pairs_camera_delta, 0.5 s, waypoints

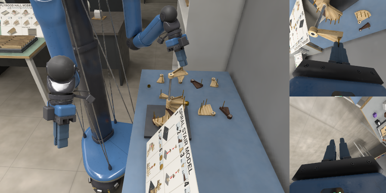R -256 139 601, -8 98 17, 71 18 -68, 16. L 179 -153 910, 34 91 25, 77 -42 49, 3. Base. Camera 1544, -2 -77 -64

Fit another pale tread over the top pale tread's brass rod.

R: position x=+0 y=+0 z=+0 | L: position x=+1 y=+61 z=+50 rotation rx=+0.1 ry=+0.3 rz=+0.4 grip=-3
